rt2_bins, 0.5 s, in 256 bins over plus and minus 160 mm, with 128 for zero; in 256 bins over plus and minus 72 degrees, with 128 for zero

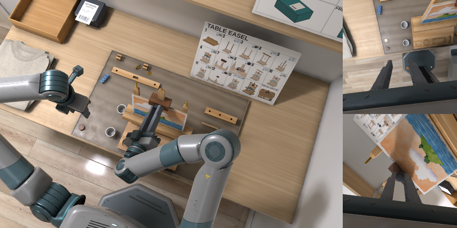R 530 68 305, 97 7 -24, -21 76 -62, 23. L 390 298 366, 0 0 -100, 7 -100 0, 44. Camera 235 -135 1455, 25 12 -96, 43 -90 0

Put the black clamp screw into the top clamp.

0 127 128 128 205 140 114 228 128 128 128 128 128 128 168
